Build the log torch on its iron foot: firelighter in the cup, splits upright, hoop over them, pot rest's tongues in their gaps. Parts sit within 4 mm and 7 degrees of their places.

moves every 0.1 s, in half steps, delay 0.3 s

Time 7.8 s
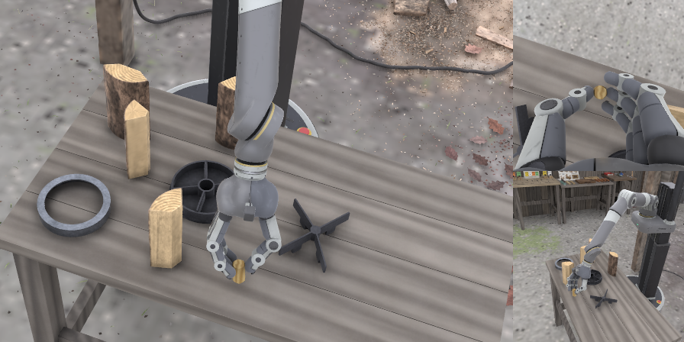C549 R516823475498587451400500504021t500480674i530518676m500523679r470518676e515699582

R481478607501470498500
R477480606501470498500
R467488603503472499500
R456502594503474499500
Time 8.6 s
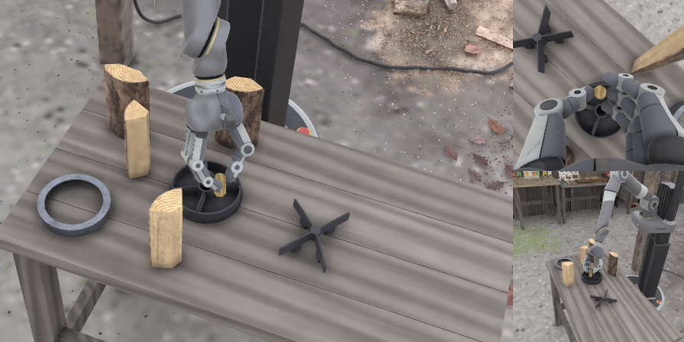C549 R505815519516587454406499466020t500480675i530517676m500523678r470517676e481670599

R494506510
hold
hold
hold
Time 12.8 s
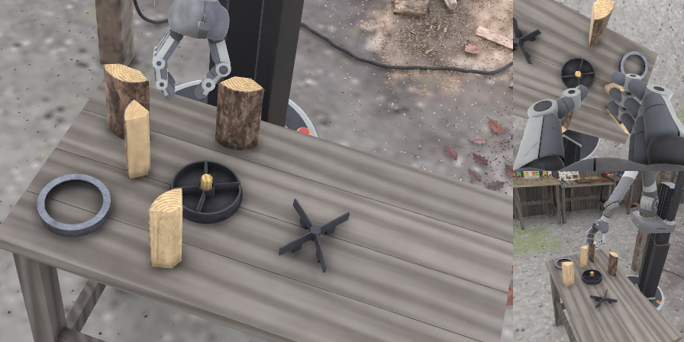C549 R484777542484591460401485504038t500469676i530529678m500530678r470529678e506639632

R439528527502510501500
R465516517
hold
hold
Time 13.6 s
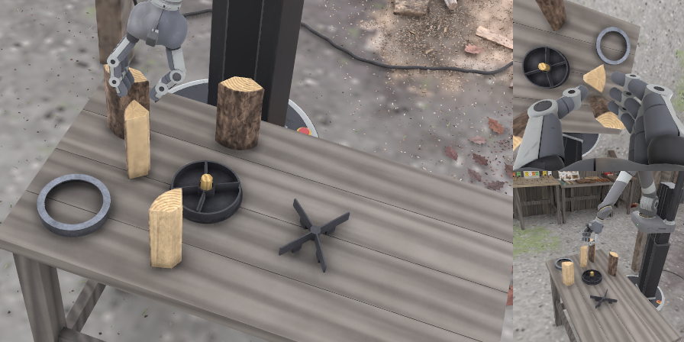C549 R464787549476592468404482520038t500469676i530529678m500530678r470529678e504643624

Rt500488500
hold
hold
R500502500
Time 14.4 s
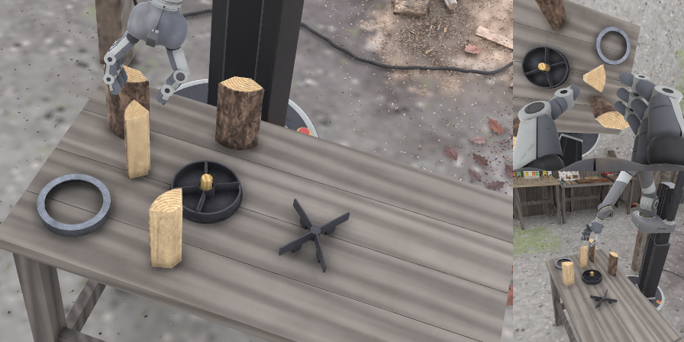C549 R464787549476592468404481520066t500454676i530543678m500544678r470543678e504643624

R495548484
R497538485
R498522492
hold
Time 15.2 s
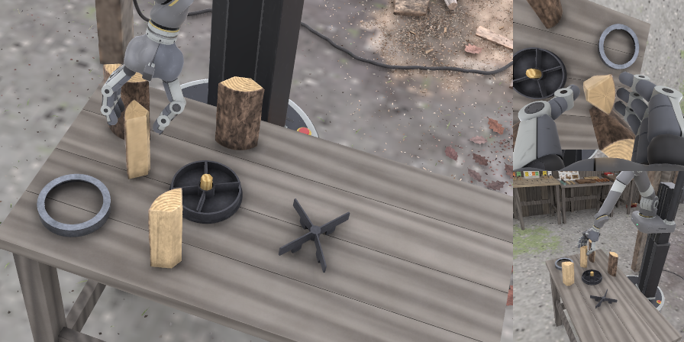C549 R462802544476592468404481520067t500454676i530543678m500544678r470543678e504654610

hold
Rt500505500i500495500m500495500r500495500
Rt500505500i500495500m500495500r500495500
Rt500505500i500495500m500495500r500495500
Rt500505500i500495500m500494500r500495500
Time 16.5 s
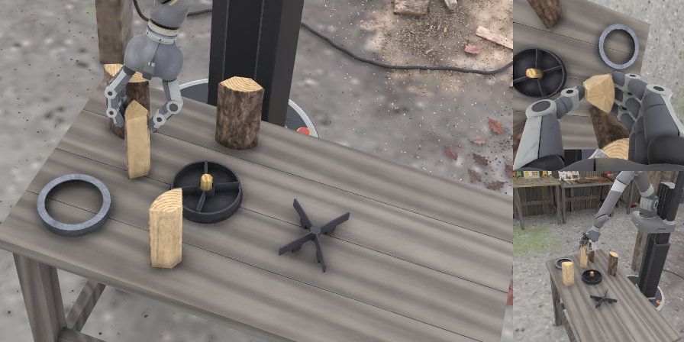C549 R462802544476592468404481520046t500464676i530529679m500533679r470527678e504654610

Rt500518496i500490498m500492499r500494498
Rt500528491i500485496m500487497r500488496
R503490495t500530489i500484495m500485496r500485494
R509468489499496502500t500530489i500483495m500484496r500484495
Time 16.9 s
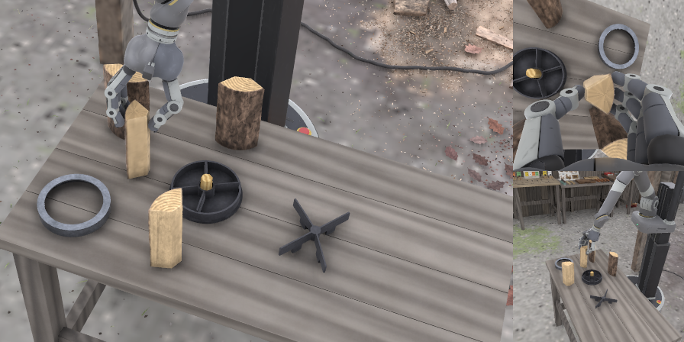C549 R462802544476592468404481520045t500464676i530529678m500533678r470524679e504654610

R517452478500484500500t500529489r500484494
R522448469500466500500
R522452462500452500500
R528458458500446500500
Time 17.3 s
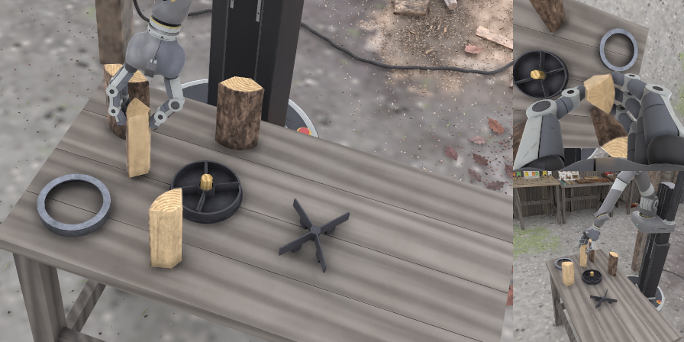C549 R464798542476592467403481517042t500467676i530528678m500532678r470524678e504652612

R534468457500446500500e423496523
R541480456501446498500e425508511
R544492458499444497500
R544498458498444499500
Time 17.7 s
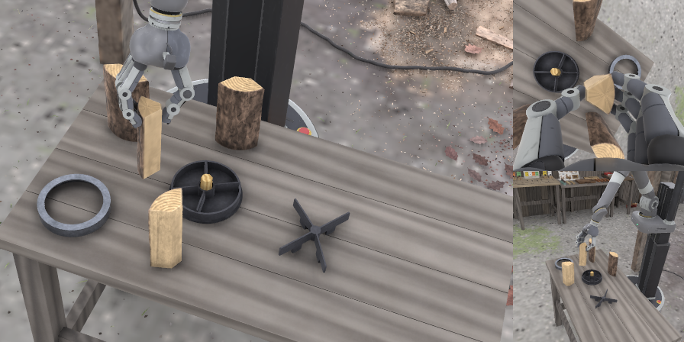C549 R469789534487592462403480486042t500467676i530528678m500531678r470524678e491647620

R545504461498452499500
R547510465499464497500
R540510474499478497500
R524506486498490499500
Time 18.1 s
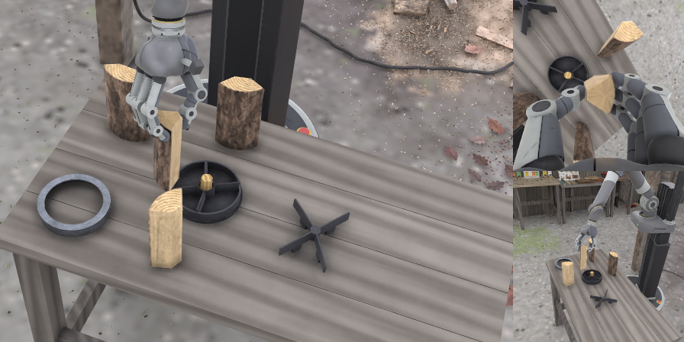C549 R480786524505592461419480444042t500467676i530528678m500531678r470524678e476651620

R512502495498496499500
hold
hold
hold
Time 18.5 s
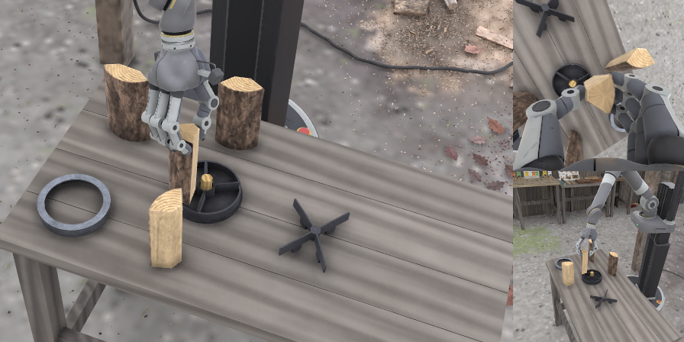C549 R488788519511592462429481433042t500467676i530528678m500531678r470524678e471656616

hold
R507504508503500499500
R511510513504502498500
R512516511
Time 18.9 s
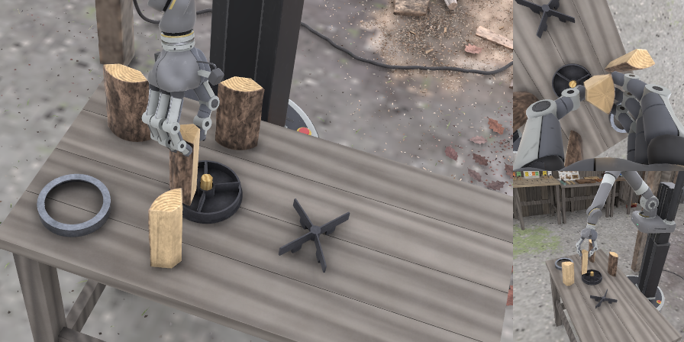C549 R488789519512591461428481433042t500467676i530528678m500531678r470524678e471656616

R507520508503502499500
R502522504
R502522501
R502524501
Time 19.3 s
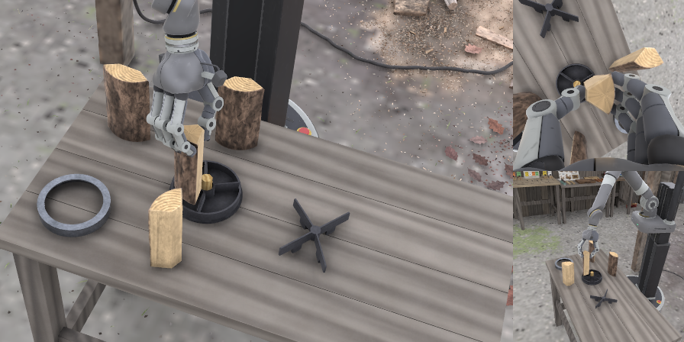C549 R490791521512592463428483433042t500467676i530528678m500531678r470524678e471657615

R499524502
R499522502
R500520500
R502512501
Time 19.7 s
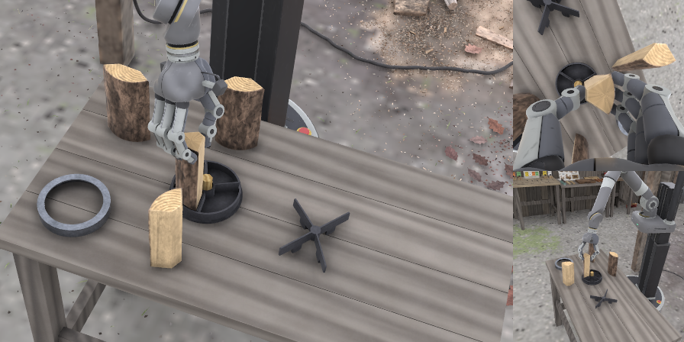C549 R490797521512592464427484433042t500467676i530527678m500531678r470524678e472659612

R500504500
hold
hold
Rt500515496i500491498m500492498r500492498
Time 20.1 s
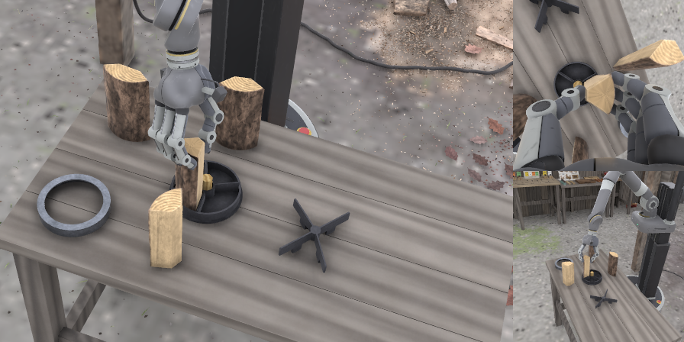C549 R490800521512592464427483433042t500467676i530527678m500531678r470524678e471661610

Rt500501500i500499500m500499500r500499500
Rt500499500i500501500m500501500r500501500
Rt500498500i500503500m500503500r500503500
Rt500497500i500504500m500504500r500504500
Rt500492500i500511500m500508500r500512500
Rt500487500i500514500m500511500r500517500
Rt500491500m500507500
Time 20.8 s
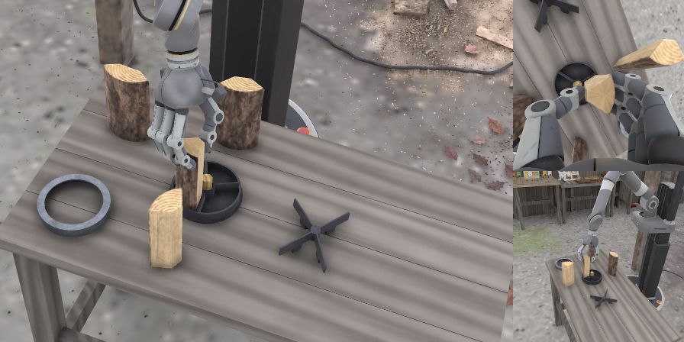C549 R490800521512592464427483433046t500464676i530530679m500533678r470526678e472661610

Rt500495500m500504500
Rt500499500
R498484503
R494456506
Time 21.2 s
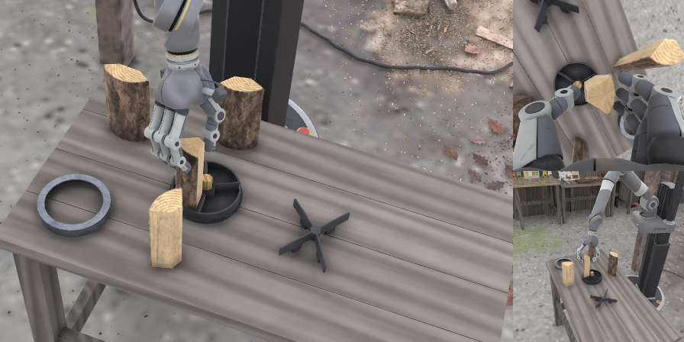C549 R490801521512592464427483433066t500454676i530543679m500543678r470542678e472661610

R491426511499500502500
R489406515497498505500
R485402522497496514500
R480408532499494527500
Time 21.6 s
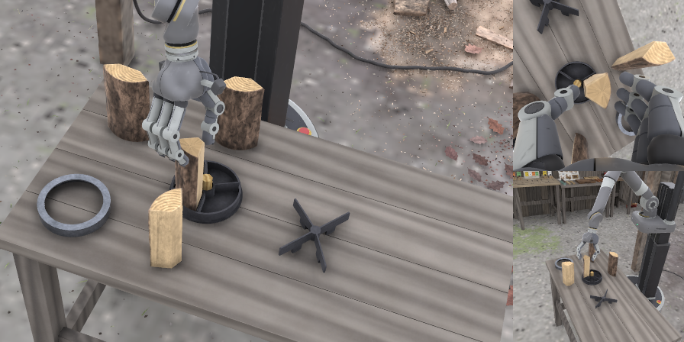C549 R489794522512592463427483433067t500454676i530544679m500544678r470544678e471659613

R476424542501492535500e574444560
R471444550504492534500e564456554
R459472560510492535500
R454498568516492537500
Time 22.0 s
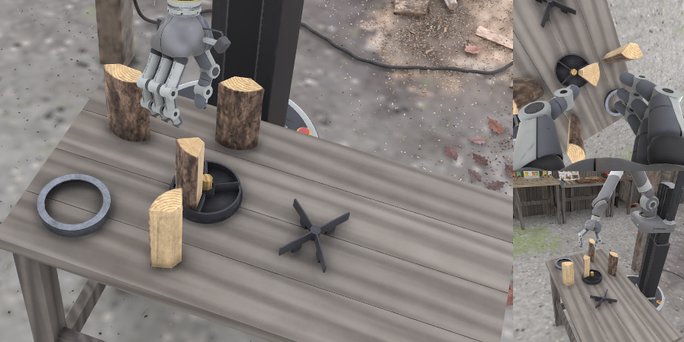C549 R485773528500592461433471431067t500454676i530544679m500544678r470544678e480645627

R454520573524492534500
R452540576531490534500
R450554577536490530500
R451562578540492523500
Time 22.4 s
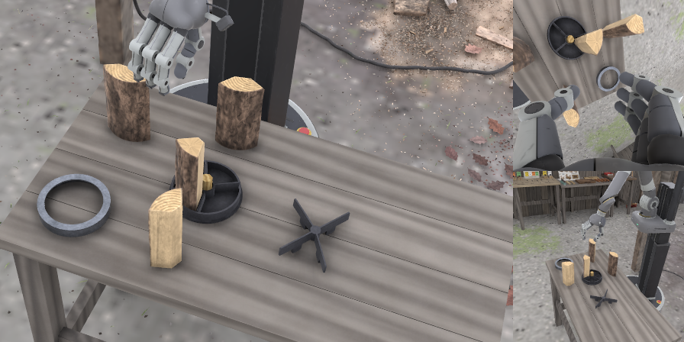C549 R476769542478592468447461424067t500454676i530544679m500544678r470544678e492638636

R454560573536494513500
R460552562524496507500
R473536544512498502500
R488516521
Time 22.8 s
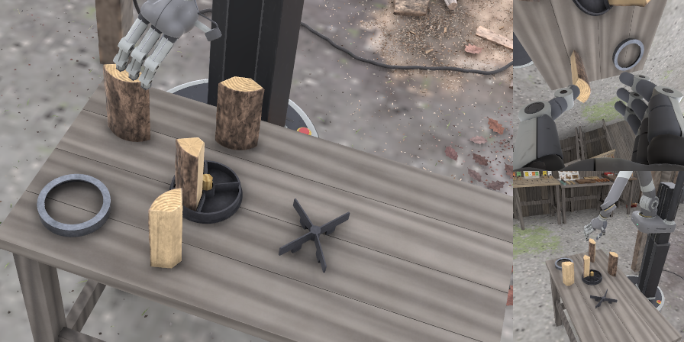C549 R465780560462592491460474412067t500454676i530544679m500544678r470544678e495640631

R498504503502500501500
R500500500
hold
R496510502
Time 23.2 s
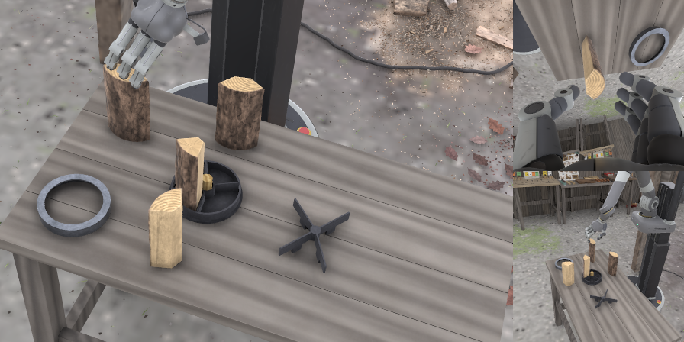C549 R460787567460592497461481410067t500454676i530544679m500544678r470544678e493643626

R491530504
R484546507
R482552508
R482548508
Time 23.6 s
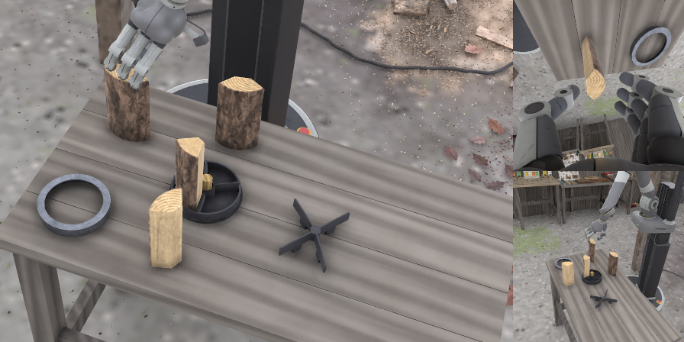C549 R459788568460592498461481410067t500454676i530544679m500544678r470544678e493643625

R484542507
R488530505
hold
hold
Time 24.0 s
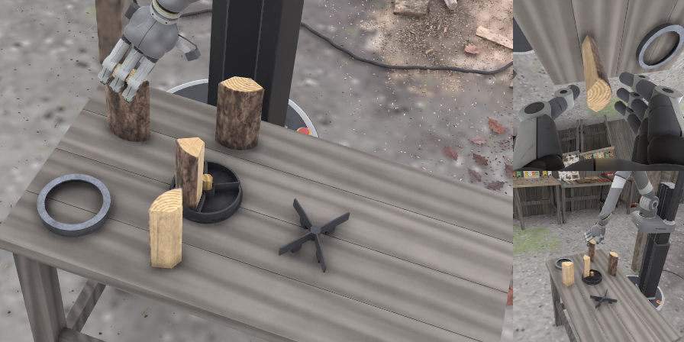C549 R455799569460592498461481410067t500454676i530544679m500544678r470544678e491648618

hold
hold
Rt500505500i500495500m500495500r500495500
hold
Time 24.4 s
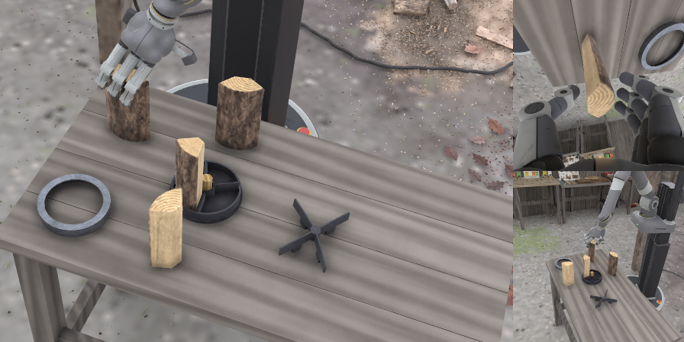C549 R454802570460592498461481410067t500454676i530544679m500544678r470544678e491650615

Rt500505500i500495500m500495500r500495500
Rt500505500i500494500m500495500r500495500
Rt500505500i500494500m500495500r500495500
Rt500505500i500494500m500495500r500495500
Rt500505500i500494500m500495500r500494500
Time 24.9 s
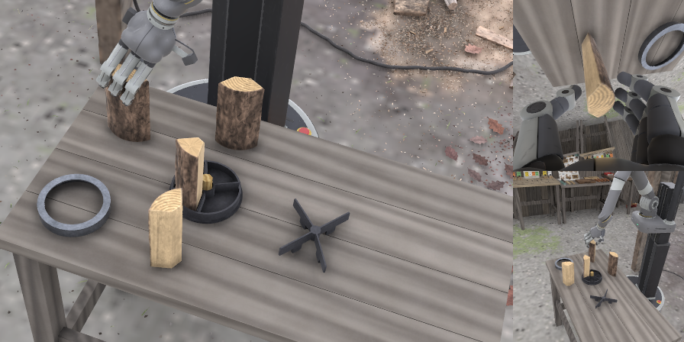C549 R454802570460592498461481410059t500458676i530540679m500540678r470540678e491650615

Rt500506500i500494500m500495500r500495500
Rt500506500i500494500m500500499r500495500
Rt500501500i500494500m500501500r500495500
Ri500494500r500495500
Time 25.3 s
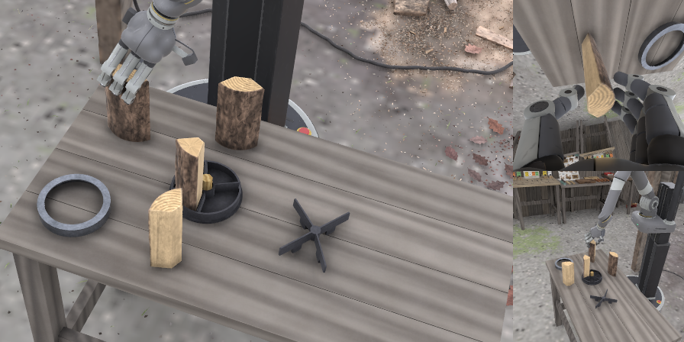C549 R454802570460592498461481410049t500463676i530533679m500534678r470534678e491650615

Ri500494500r500499500
Rt500507498i500497499m500497499r500497499
Rt500518494i500493497m500492498r500492497
Rt500528490i500488495m500487497r500486496
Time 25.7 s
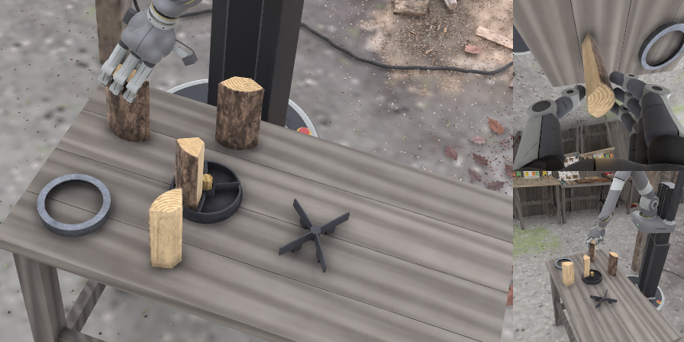C549 R454802570460592498461481410047t500465676i530527679m500535678r470529679e491650615

Rt500530489i500485495m500486497r500485496
R508490498r500485495
R520472488
R542456475500494500500
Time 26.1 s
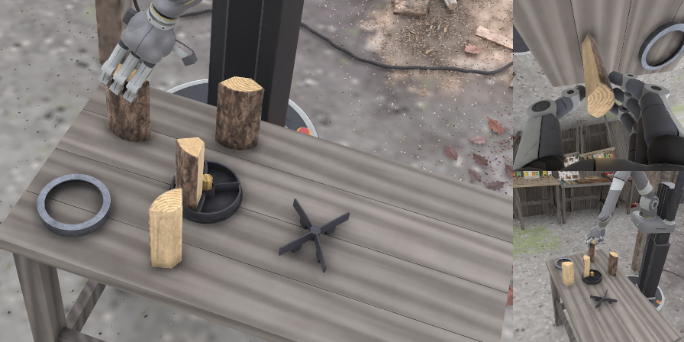C549 R454802570460592498461481410043t500467675i530525678m500533678r470528678e491650615

R567448460500486500500m500486497
R587450452500474500500
R596456448500460500500e521482523
R599460450500450500500
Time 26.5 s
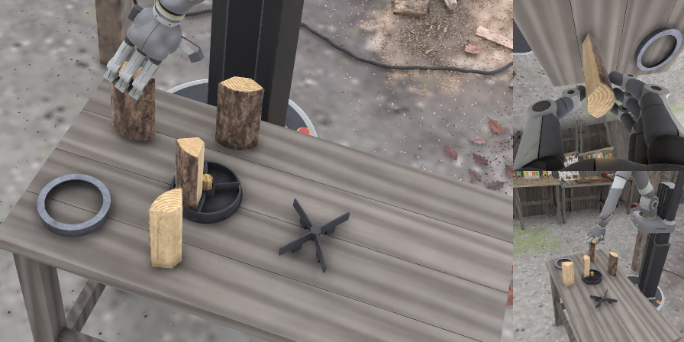C549 R457798568460592498462481410042t500468675i530525678m500533678r470528678e493648618

R598464452500448500500
R603470452500446500500
R605476456500446500500
R603480455498448499500
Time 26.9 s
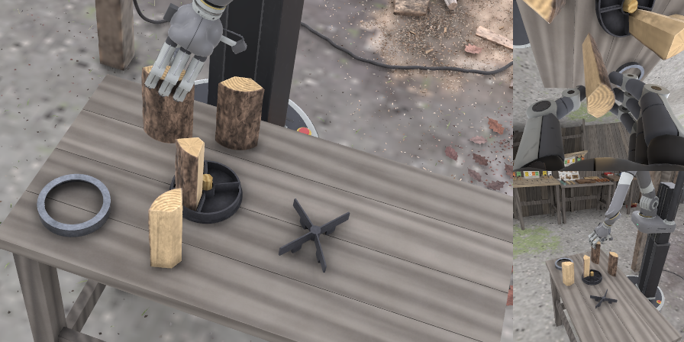C549 R480787556462592486490481402042t500468675i530525678m500533678r470528678e498644623

R598482449498450499500
R581488442501454498500
R555496435501458498500
R522506428498464499500
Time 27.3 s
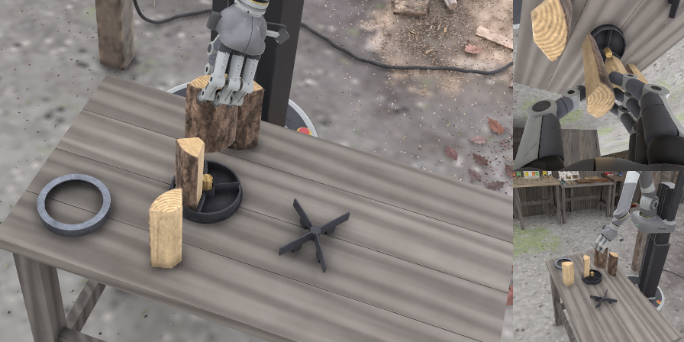C549 R503782545471591472530481407042t500468675i530525678m500533678r470528678e503643625

R495516424498470499500
R472526431498478499500
R459534451499488497500
R462528474498494499500
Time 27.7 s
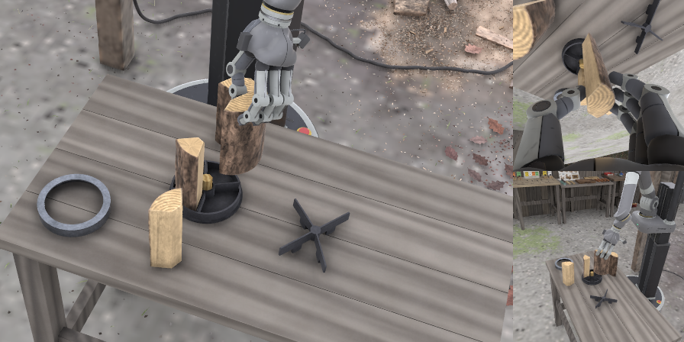C549 R517781531481592465559482421042t500468675i530525678m500533678r470528678e502647618

R476514489
R490504497
hold
hold
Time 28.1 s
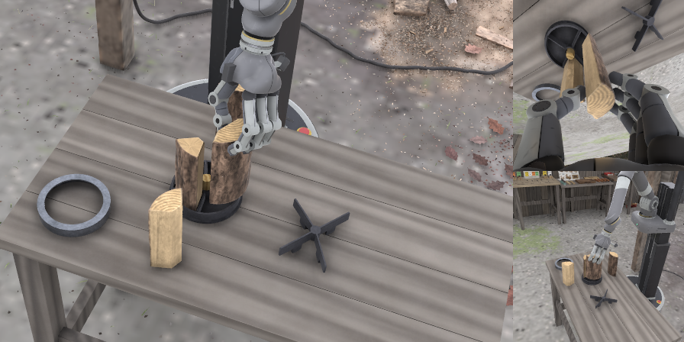C549 R511787520486592463567481428042t500468675i530525678m500533678r470528678e496654610

hold
hold
R493504508
R486510513503498499500
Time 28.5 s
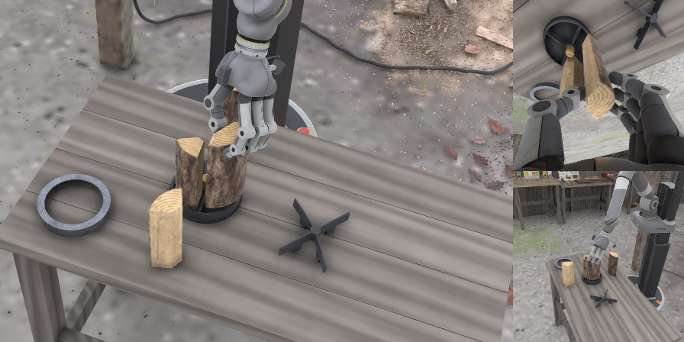C549 R509789518486592462568481429042t500468675i530525678m500533678r470528678e496654610

R488514514
R491518508502498501500
R495520504
R499522502
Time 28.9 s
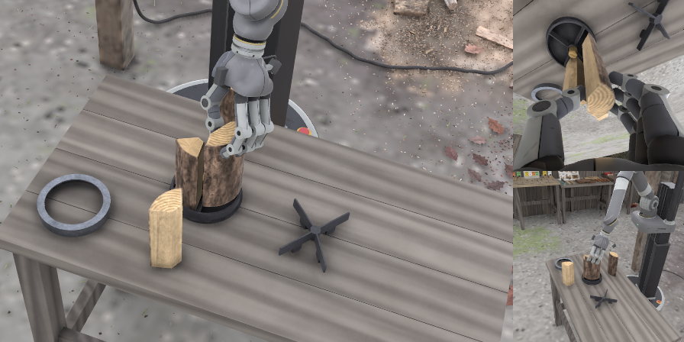C549 R507790520487592463568481429042t500468675i530525678m500533678r470528678e495654610

R499522502
R501524503
R500522500
R500520500e500512488
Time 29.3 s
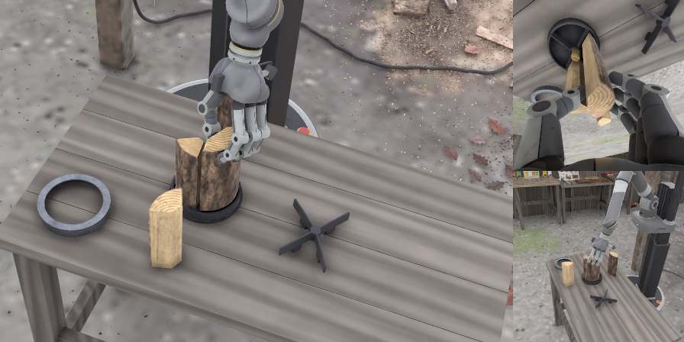C549 R506796521486592463569482430042t500468675i530525678m500533678r470528678e495656608

hold
R499502502
hold
hold
